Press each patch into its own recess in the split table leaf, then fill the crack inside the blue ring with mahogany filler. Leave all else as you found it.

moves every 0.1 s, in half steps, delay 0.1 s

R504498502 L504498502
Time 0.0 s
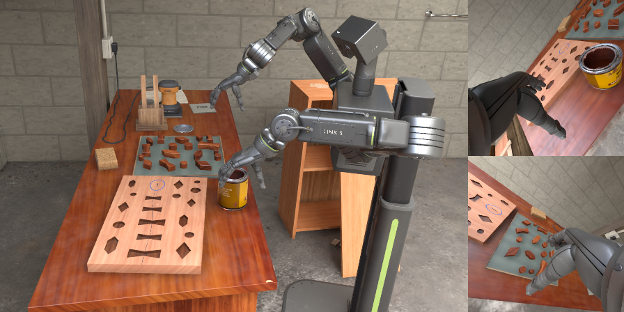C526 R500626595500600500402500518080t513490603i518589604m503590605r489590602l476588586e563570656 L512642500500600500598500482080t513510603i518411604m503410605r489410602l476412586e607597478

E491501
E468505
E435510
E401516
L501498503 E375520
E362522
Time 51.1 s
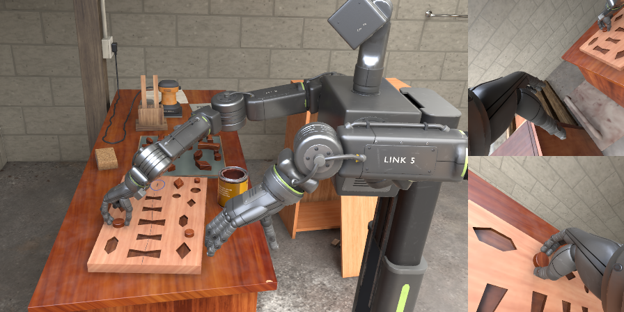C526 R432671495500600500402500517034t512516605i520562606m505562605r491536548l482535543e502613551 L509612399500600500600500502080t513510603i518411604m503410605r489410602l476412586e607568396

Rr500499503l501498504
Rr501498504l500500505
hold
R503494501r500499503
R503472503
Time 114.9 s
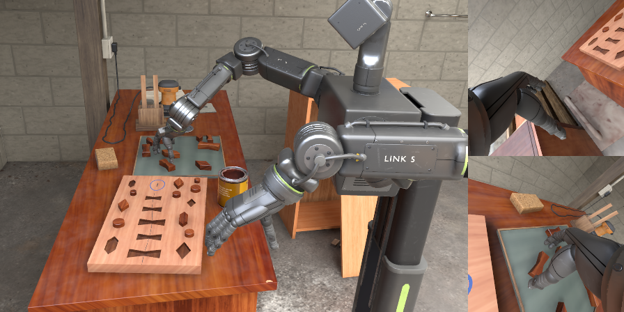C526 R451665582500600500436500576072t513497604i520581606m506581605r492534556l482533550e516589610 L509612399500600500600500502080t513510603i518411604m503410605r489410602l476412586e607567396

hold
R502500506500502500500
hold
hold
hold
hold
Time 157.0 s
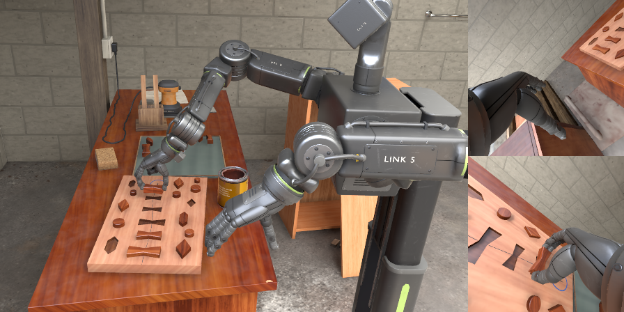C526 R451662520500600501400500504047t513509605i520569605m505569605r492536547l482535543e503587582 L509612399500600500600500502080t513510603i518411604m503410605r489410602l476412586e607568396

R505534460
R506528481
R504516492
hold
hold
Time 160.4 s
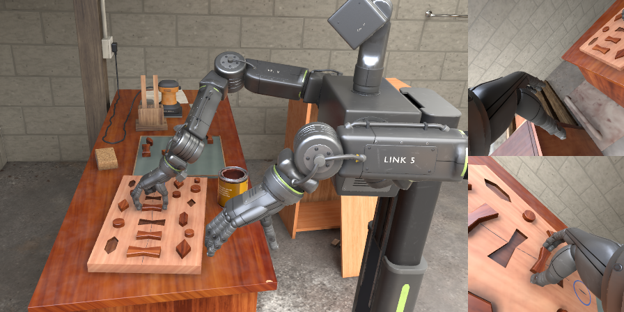C526 R451671514500600500400500499057t512504605i520574605m505574605r492536547l482535543e501593578 L509612399500600500600500502080t513510603i518411604m503410605r489410602l476412586e607568396

R503494501t500501500r500499506l501498504
R503474501r500500503l500500502
R501450508500502500500t500497500i500503500m500503500r500500503l500500501e506470511
R494444538500514500500t500491500i500509500m500509500l500500501e510462522
R487454572500528500500t500490500i500511500m500511500r500500502l501499502e513470538
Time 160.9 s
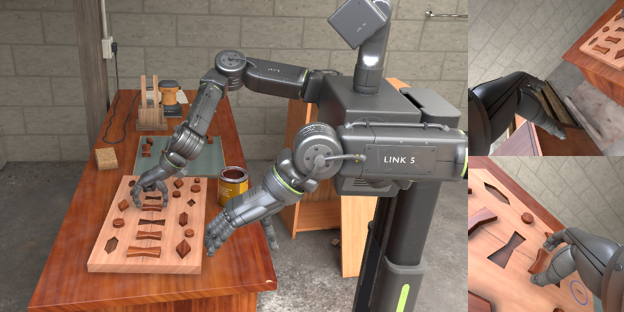C526 R451666515500600500400500500061t512502605i520576605m505576605r492535553l482533547e502589580 L509612399500600500600500502080t513510603i518411604m503410605r489410602l476412586e607568396

R481476599500540500500e514486546
R478492609500544500500e513496544
R479500611500544500500r500499501l500500501e512502542
R479504611500544500500e514502540
R479504611500544500500l500501501e513504538
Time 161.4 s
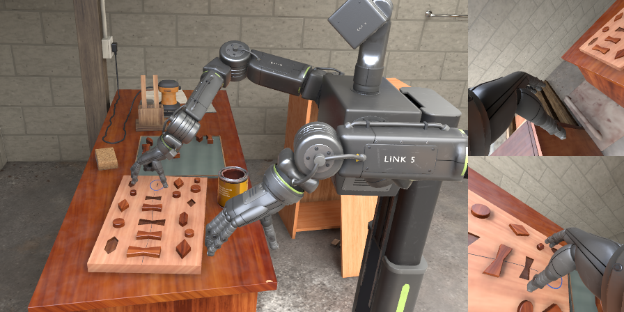C526 R447662533500600500403500526080t512493604i520586605m505586605r492534555l482532549e505587588 L509612399500600500600500502080t513510603i518411604m503410605r489410602l476412586e607568396

R479504611500546500500e512508534
R479504611502546499500e513506532
R477504611502546499500
R477502611503544501500
R477502611501544502500
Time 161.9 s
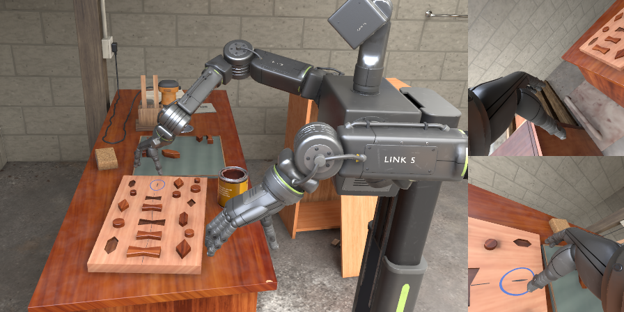C526 R441663557500600500417500557080t512493604i520586605m505586605r492534555l482533550e508588596 L509612399500600500600500502080t513510603i518411604m503410605r489410602l476412586e607568396

R479504611501544502500e510512522
R479504611500544500500e505512513
R479504611500546500500e500514506
R479504611502546499500
R478504609503544501500
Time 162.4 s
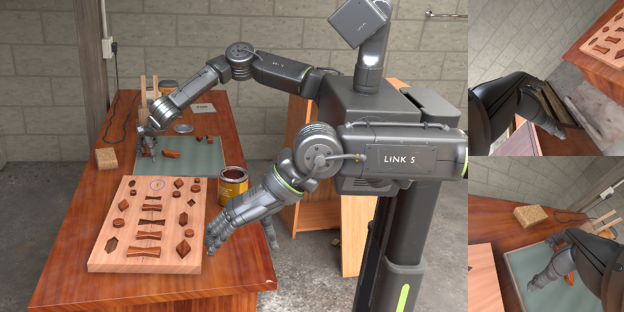C526 R436664581500600499441501581080t512493604i520586605m505586605r492534555l482533550e510591601 L509612399500600500600500502080t513510603i518411604m503410605r489410602l476412586e607568396

R478504609501544502500
R481504604501542502500
R482502597501538502500
R486502577502532499500
R490502558502524499500
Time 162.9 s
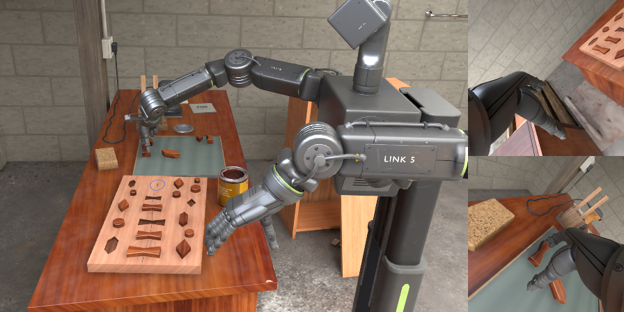C526 R431665604500600499470501595080t512493604i520586605m505586605r492534555l482533550e509597601 L509612399500600500600500502080t513510603i518411604m503410605r489410602l476412586e607568396

R495500534
R498498513501506502500
R501498504
hold
hold
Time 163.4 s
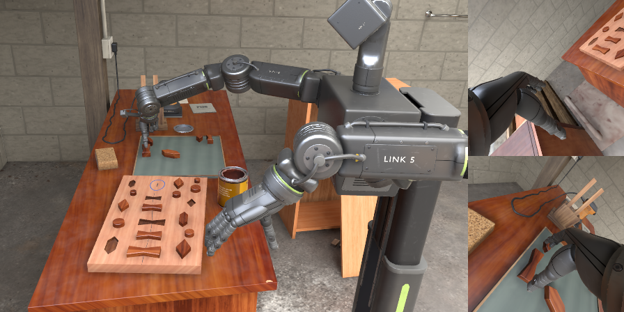C526 R430665612500600500481500598080t512493604i520586605m505586605r492534555l482533550e507600598 L509612399500600500600500502080t513510603i518411604m503410605r489410602l476412586e607568396

hold
hold
R502500499
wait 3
R502516499
R504534499e494516487
R504540499
R502534499
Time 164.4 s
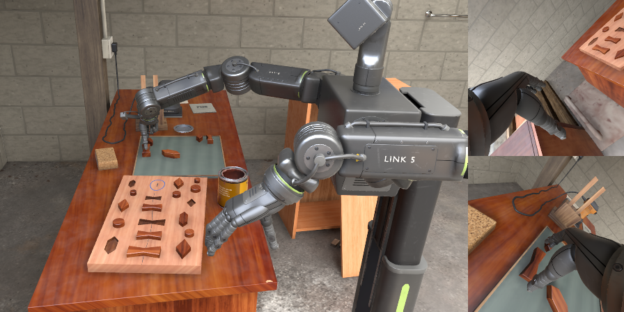C526 R430669611500600500480500598080t512493604i520586605m505586605r492534555l482533550e507602597 L509612399500600500600500502080t513510603i518411604m503410605r489410602l476412586e607568396

R502522499
R503514501
hold
R503502501
hold
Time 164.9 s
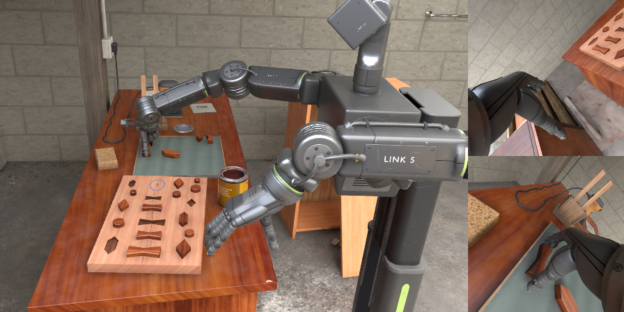C526 R429673611500600500481500598080t512493604i520586605m505586605r492534555l482533550e506604596 L509612399500600500600500502080t513510603i518411604m503410605r489410602l476412586e607568396

Rt500505500i500496500m500495500
hold
Rt500504500i500496500m500495500
Rt500504500i500496500m500495500
Rt500504500i500496500m500495500
Rt500504500i500496500m500495500
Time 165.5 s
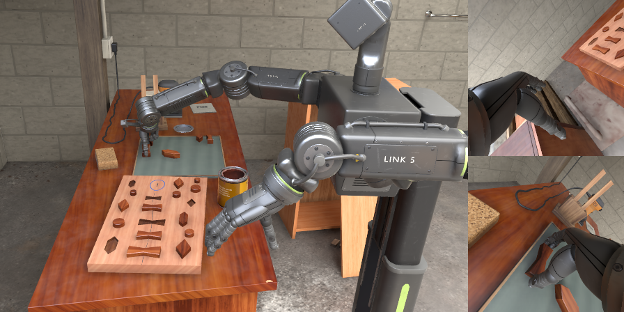C526 R429673611500600500481500598068t513499605i520580606m505580605r492534555l482533550e506604595 L509612399500600500600500502080t513510603i518411604m503410605r489410602l476412586e607568396

Rt500499500i500499500m501500500
Rt500505500m500498500
Rt500510501i500498501m500496500r500500498l500500498
Rt500514501i500495501m500494500
R503488501r500500497l501500498
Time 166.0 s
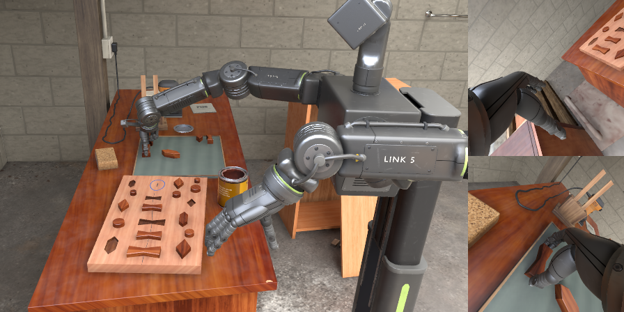C526 R429673611500600500481500598065t513501605i520579606m505578605r492534555l482533550e506604596 L509612399500600500600500502080t513510603i518411604m503410605r489410602l476412586e607568396

R503468501i500494500m500493499l501500498
R506444487500494500500r500500498
R511426464500486500500t501511500r500500498l500500498
R517434433500476500500t501512500r500500498l500500498e514442523
R525458405500466500500e512448515
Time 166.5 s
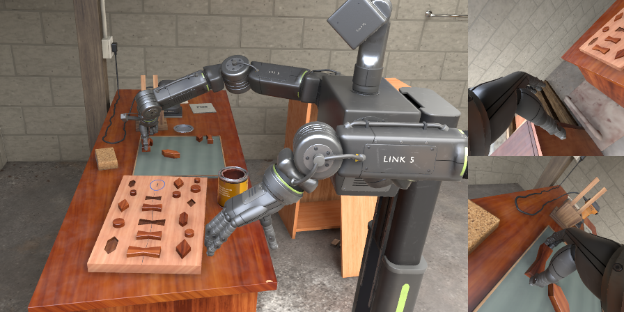C526 R430664608500600500476500597063t513501605i520578606m505577605r492534551l482533546e508596600 L509612399500600500600500502080t513510603i518411604m503410605r489410602l476412586e607568396

R530482384500458500500r500500498l500501498
R531496373500454500500
R530500371499452498500
R530500371499452498500r500501499l500501499e494480481
R532500371499452498500
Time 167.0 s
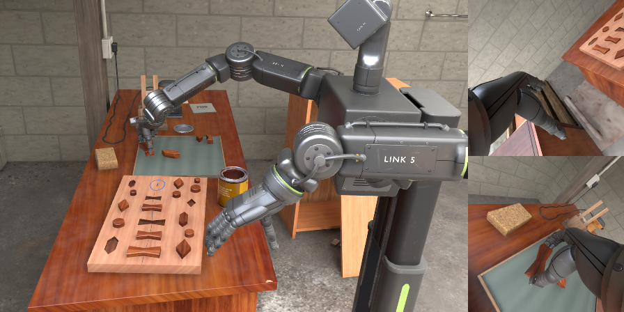C526 R436661583499600501447499585063t513501605i520578606m505577605r492534549l482534544e509590600 L509612399500600500600500502080t513510603i518411604m503410605r489410602l476412586e607568396

R532500371497454499500
R532502371497454499500
R530502371497454499500m499494500r499501499e484492459
R530502371500452500500e482494453
R531500373500452500500e483490449
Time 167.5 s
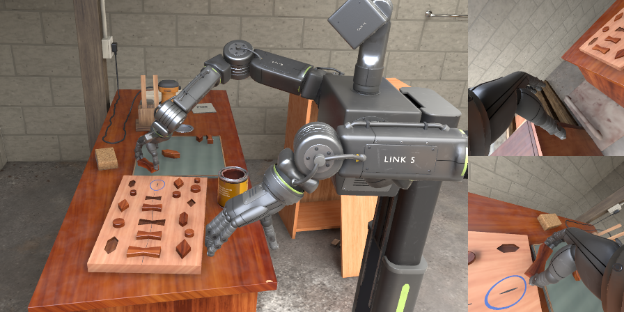C526 R441661557500600500423500564063t513501605i520578606m505577605r492535548l482535543e507588594 L509612399500600500600500502080t513510603i518411604m503410605r489410602l476412586e607568396

R532500373500452500500
R531500373497454499500
R531500373497454499500
R531500375497454499500e485502438
R531500375498454501500e486504433
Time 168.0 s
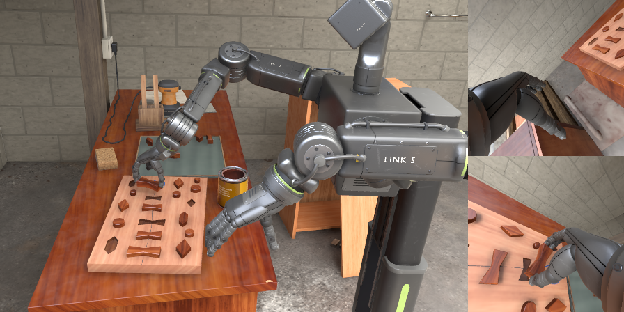C526 R448661526500600501405500530063t513501605i520578606m505578605r491535547l482535543e502587580 L509612399500600500600500502080t513510603i518411604m503410605r489410602l476412586e607568396

R531500375498454501500e489502430
R528506385498458501500
R524518403498468501500
R517528433498480501500
R511534458498490501500
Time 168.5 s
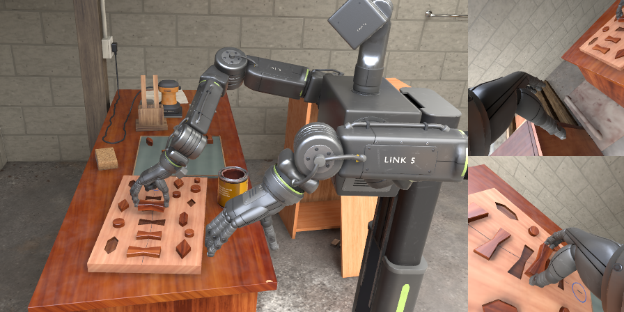C526 R453663503500600501400500502063t513501605i520578606m505578605r491535547l482535543e501588569 L509612398500600500600500502080t513510603i518411604m503410605r489410602l476412586e607568396

R506530481
hold
R504506501500500500500
hold
R503498501
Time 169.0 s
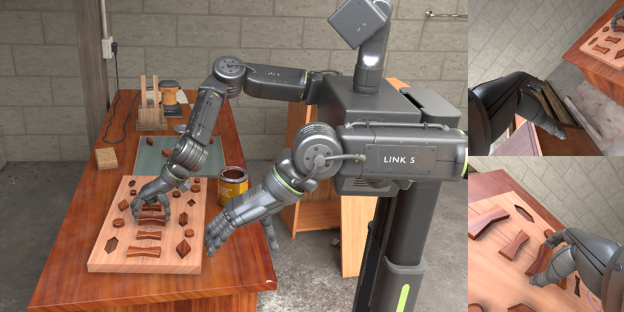C526 R454668497500600500400500498063t513501605i520578606m505578605r491535547l482535543e500593564 L509612399500600500600500502080t513510603i518411604m503410605r489410602l476412586e607568396

hold
R499498504
R496500514500498500500
R495500516500496500500e499510515
R496502514e499516515
R500502506e499518509
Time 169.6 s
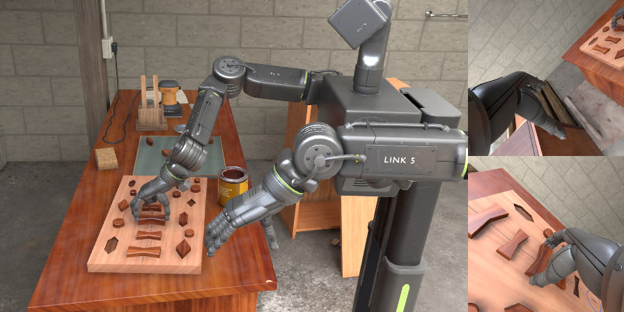C526 R454668498500600500400500497063t513501605i520578606m505578605r491535547l482535543e500593565 L509612399500600500600500502080t513510603i518411604m503410605r489410602l476412586e607568396

R501504504e499514503
R503506501e499514503
R503506501e499508498
R503508501
hold
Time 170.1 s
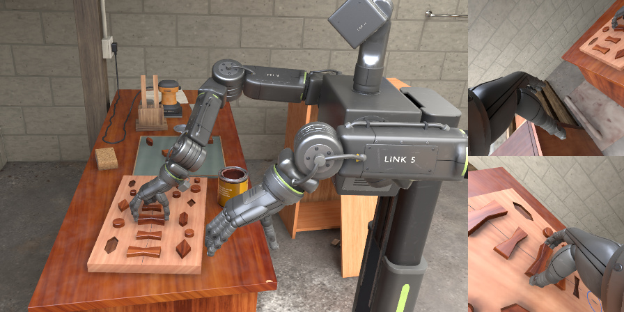C526 R453669499500600500400500496063t513502605i520578605m505578605r491535547l482535543e500596567 L509612399500600500600500502080t513510603i518411604m503410605r489410602l476412586e607567396

R503504501
Rt500511500m501493500r500501499
hold
hold
R503502501
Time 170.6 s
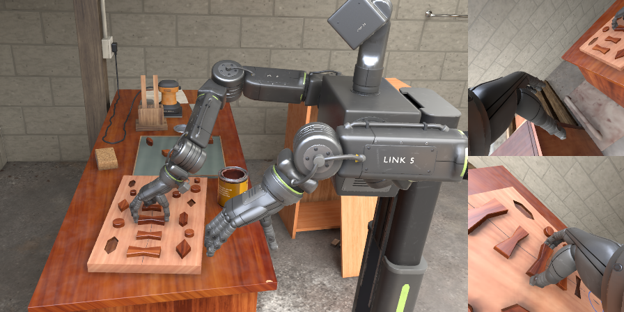C526 R453670499500600501400500496064t512502605i520578605m505578605r491536547l482535543e500596567 L509612399500600500600500502080t513510603i518411604m503410605r489410602l476412586e607568396

R503506501
R503508501
R503506501
R503502501
R503498501t500509500i499496500m501495500
Rt500503500i500499500m500498500
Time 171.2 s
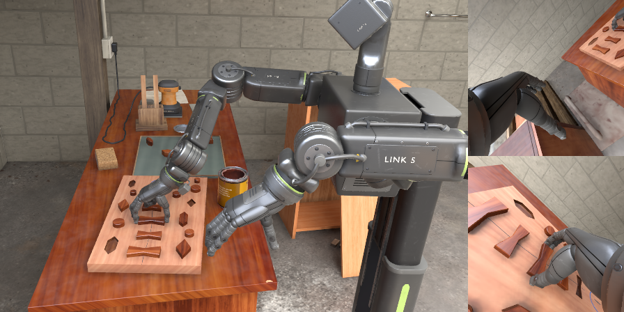C526 R453671499500600501400500496064t512501604i520578605m505578605r491536547l482535543e500597566 L509612399500600500600500502080t513510603i518411604m503410605r489410602l476412586e607568396

Rt500499500i500501500m500501500
Rt500499500i500501500
Rt500498500i500502500m500502500
Rt500498500i500503500m500503500
Rt500497500i500503500m500503500
Ri500501500r500500501l500500501
Rr500497503l500499503
Rm500501500r500498505
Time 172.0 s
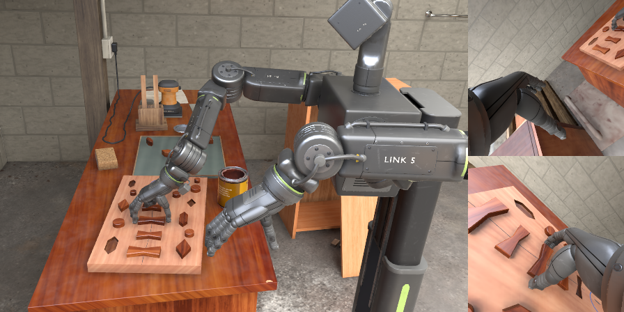C526 R454671499500600501400500496073t512497604i520582605m505582605r491536547l482535543e500597566 L509612399500600500600500502080t513510603i518411604m503410605r489410602l476412586e607568396

R503494503r500499503l501498504
R503472503i500501500r500500502l501499503
R505448513498502501500t501504500i500497500m500497500r500500504l501499504
R508444548500506500500t501510500i500491500m500491500r500500504
R513454588500508500500t500513500i500488500m500488500e513458576
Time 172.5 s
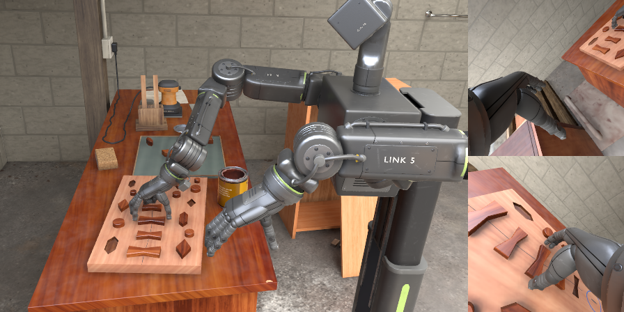C526 R454666500500600500400500497069t512499604i520580605m505581605r491534554l482533549e500593570 L509612398500600500600500502080t513510603i518411604m503410605r489410602l476412586e607568396

R518476621500510500500t500513500i500488500m500488500
R521492635500512500500t500511500i500489500m500488500
R522502638500514500500t500505500i500498500m500498500l500500499e534490611
R522504638500514500500t500500501i500499500m500499500e541492607
R522504638502514499500t500499500i500499500m500499500e550490608
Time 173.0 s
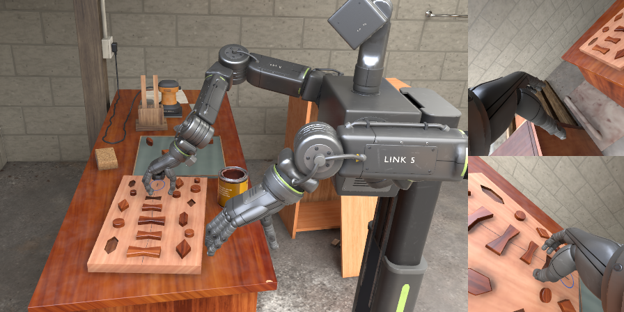C526 R457662525499600500400499505040t513514604i520566605m505567605r491534555l482532550e506588593 L509612399500600500600500502080t513510603i518411604m503410605r489410602l476412586e607568396

R522504638501514497500t500504500i500496500m500496500e554500602
R523504640501514497500t500502500i500498500m500498500e562502601
R523504640499514498500t500503500i500498500m500499500e569506597
R523504640500514500500t500501500m500499500
R522504638500512500500e584526590
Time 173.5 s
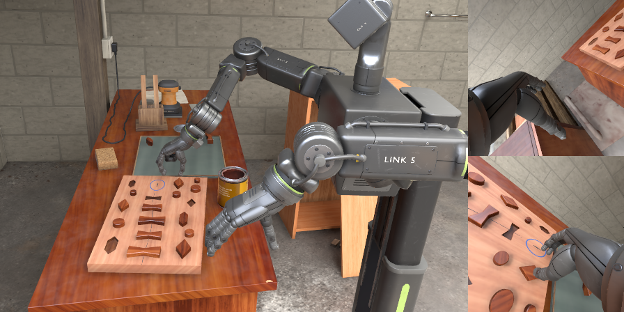C526 R461662552500600500401500514036t513515605i520564605m505564605r491534555l482532550e517588611 L509612399500600500600500502080t513510603i518411604m503410605r489410602l476412586e607568396

R521504636502512499500e591530587
R521504636502514499500t500499500e591528575
R521504636502514499500e595530567
R521504636500514500500e596532558
R521504636500514500500
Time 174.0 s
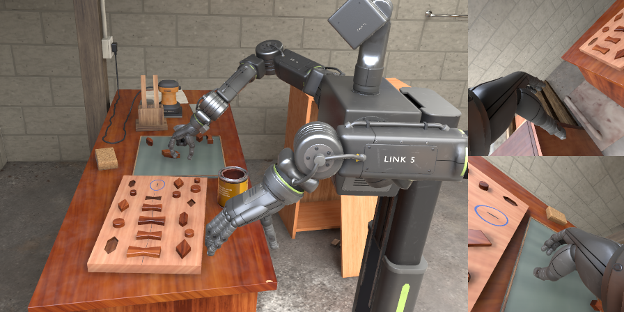C526 R466664584500600500403500524035t513515605i520563605m505563605r491534555l482532550e541596632 L509612399500600500600500502080t513510603i518411604m503410605r489410602l476412586e607568396

R522504638500514500500
R521504636502514499500
R521504636502512499500
R521502635502512499500
R523502634500514500500
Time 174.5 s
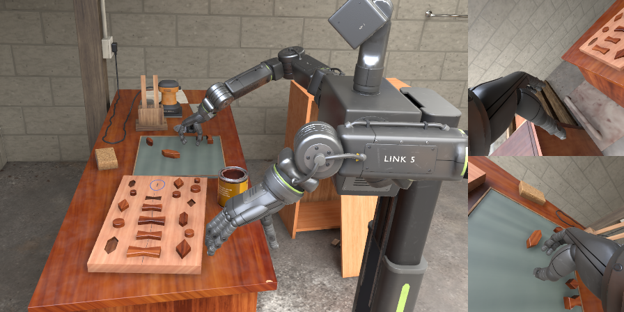C526 R470665611500600500406500533035t513515605i520563605m505563605r492534555l482532550e556600638 L509612399500600500600500502080t513510603i518411604m503410605r489410602l476412586e607568395

R521502628501514502500
R519502618501512502500
R516502596503510501500
R514502571
R508500542502504499500
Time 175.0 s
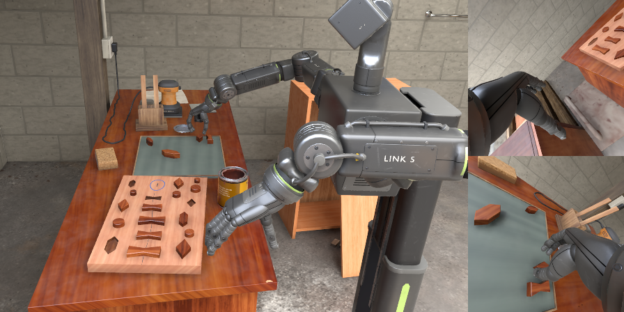C526 R474665638500600499409500541035t513515605i520563605m505563605r491534555l482532550e567603641 L509612399500600500600500502080t513510603i518411604m503410605r489410602l476412586e607568395

hold
hold
R502498499
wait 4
R501498497
hold
hold
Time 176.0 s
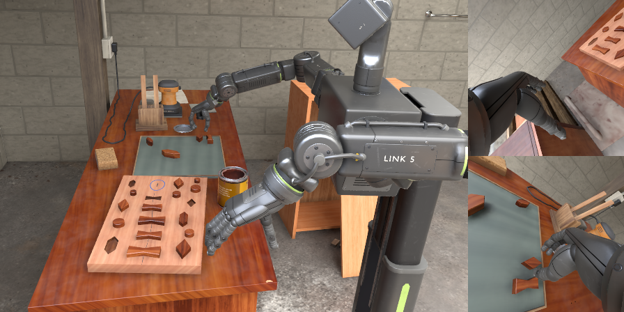C526 R474665643500600500410500543035t513515605i520563605m505563605r491534555l482532550e568603641 L509612399500600500600500502080t513510603i518411604m503410605r489410602l476412586e607568395

hold
R504516499500498500500
R504532499
R504540499
R502534499501498502500
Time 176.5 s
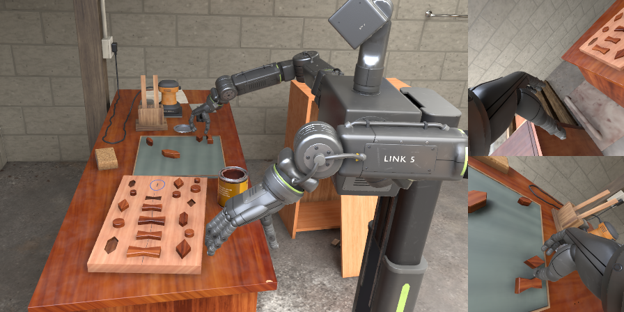C526 R475669643500600500409500542035t513515605i520563605m505563605r491534555l482532550e568603641 L509612399500600500600500502080t513510603i518411604m503410605r489410602l476412586e607568395

R502524499
R502514499
R504504501500500500500
hold
R502498499
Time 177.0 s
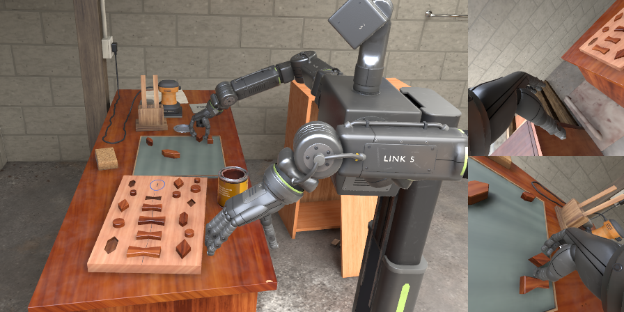C526 R475673643500600500409500541035t513515605i520563605m505563605r491534555l482532550e567603641 L509612399500600500600500502080t513510603i518411604m503410605r489410602l476412586e607568395

Rt500503500i500497500m500498500
Rt500505500i500495500m500495500
Rt500505500i500495500
Rt500505500i500495500m500495500
Rt500505500i500495500m500495500
Rt500505500i500494500m500495500
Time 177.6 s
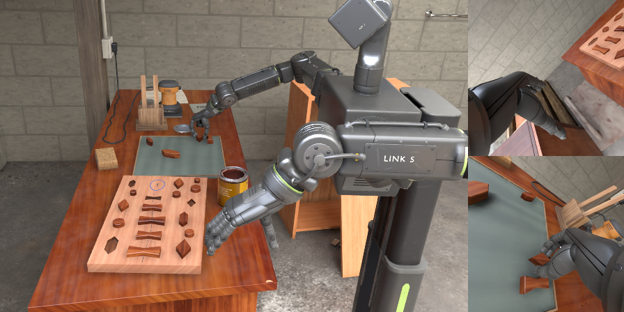C526 R474673643500600500409500541024t513520605i520557605m505558605r492534555l482532550e566603640 L509612399500600500600500502080t513510603i518411604m503410605r489410602l476412586e607568395

Rt500505500i500494500m500495500
Rt500502500i500498500m500499500
Rt500507498i500497499m500498499r500500499
Rt501512496i499496498m500497498r500500497l500500498
R502496499i499495498m500496498l501500498
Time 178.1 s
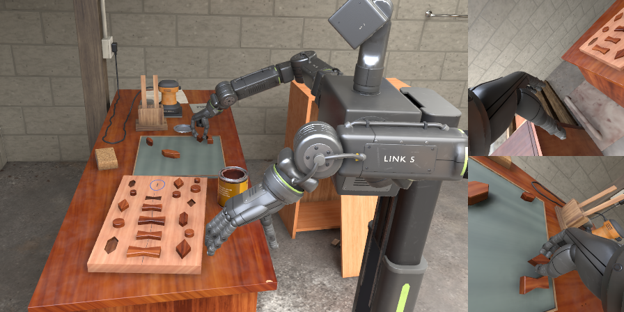C526 R474673643500600500409500541018t513523605i520553606m505554605r492534555l482532549e566603640 L509612399500600500600500502080t513510603i518411604m503410605r489410602l476412586e607568395

R502478499t501512497i499493498m500494498
R502458495r500500498l501501498
R504436475500496500500r500500498
R505426447500492500500r500500498l500500498
R506444411500486500500
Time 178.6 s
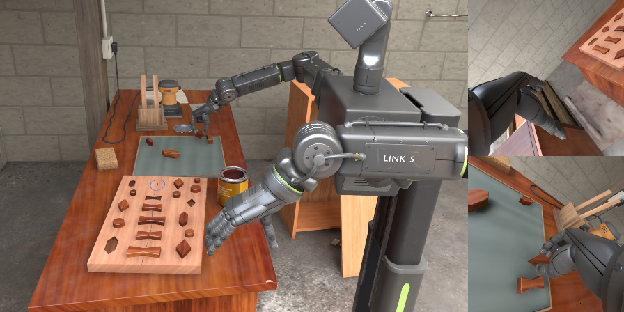C526 R474667642500600500409500541017t513524605i520553606m505554605r492534551l483533546e568603641 L509612399500600500600500502080t513510603i518411604m503410605r489410602l476412586e607568395

R505470386500482500500r500500498l500500498
R505490372500480500500
R505498365498478501500
R507500365497478499500t502512497r500501498l500501499
R507502365497478499500
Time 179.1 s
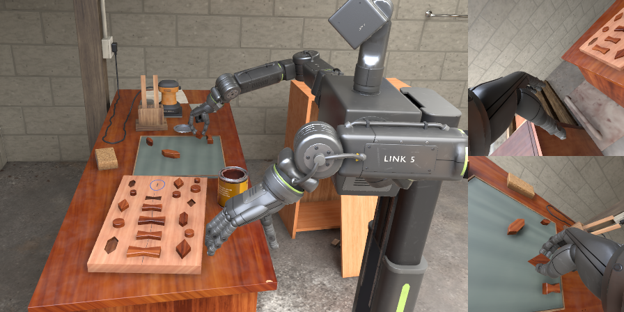C526 R475660616499600501404499528017t513524605i520553606m505554605r492534549l482533544e565602640 L509612399500600500600500502080t513510603i518411604m503410605r489410602l476412586e607568395

R507500365499480498500e436484486 Le502500499
R506500363500480500500e426480481
R507500365e413480473
R507500365498496501500e403482463
R507500365498510501500e388482452
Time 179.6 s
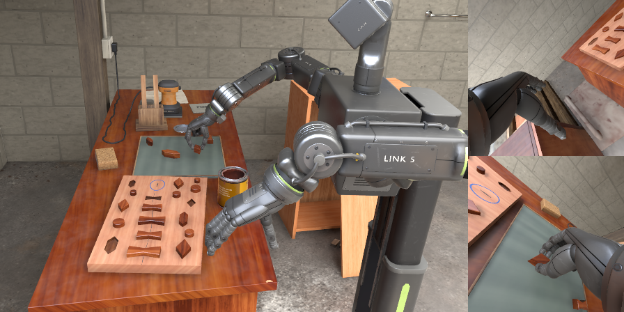C526 R476661589500600501401500515017t513523605i520553606m505554605r492534548l482534543e552599637 L509612399500600500600500502080t513510603i518411604m503410605r489410602l476412586e607568395

R505500367498518501500e378484434
R507500365497524499500e368476412 Le501496502
R507500365497524499500e366460387
R507498365500524500500e372442366
R507498366500524500500e386430347
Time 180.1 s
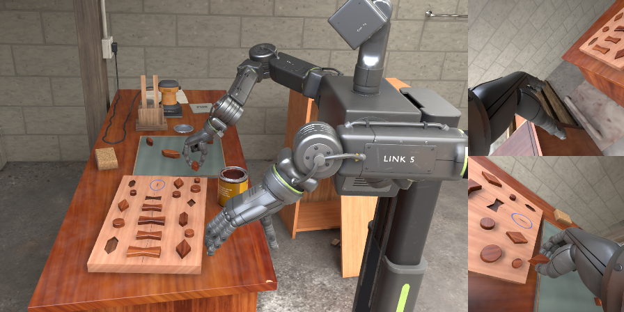C526 R477661557500600500404500529017t513523605i520553606m505554605r492534548l482534543e520592616 L509612399500600500600500502080t513510603i518411604m503410605r489410602l476412586e607567396

R505498367500526500500e404430332
R507500371500526500500e427432324
R506512388500520500500e449450340
R506524411498514501500e470464362
R504532444e485478400
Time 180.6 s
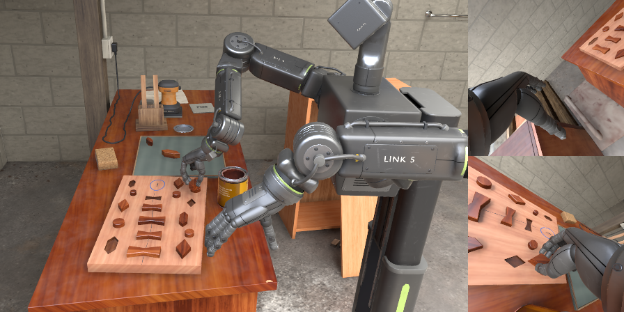C526 R478662532500600500410500544017t513523605i520553606m505554605r492534548l482534543e506580587 L509612398500600500600500502080t513510603i518411604m503410605r489410602l476412586e607567396

R504532469e491496436
R502522489
R503510497500500500500
hold
hold
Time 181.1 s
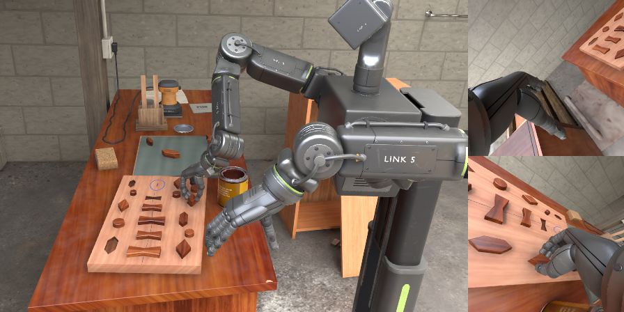C526 R478668523500600500412500547017t513523605i520553606m505554605r492534548l482534543e503578573 L509612399500600500600500502080t513510603i518411604m503410605r489410602l476412586e607567396

hold
hold
R501500504
R502500506
hold
